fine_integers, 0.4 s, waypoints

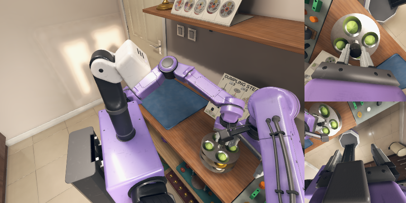R 368 -209 398, 0 0 -100, 0 -100 0, 94. L 462 -31 198, 0 0 -100, -68 74 0, 32. Base. Camera 70 -373 863, 17 73 -66, 94 -31 -10
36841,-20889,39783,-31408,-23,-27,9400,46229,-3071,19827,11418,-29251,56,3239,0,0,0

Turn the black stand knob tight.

36922,-20949,39750,-31403,-24,-17,9400,46249,-3099,19611,-4930,-30984,-105,0,-2,-2,1
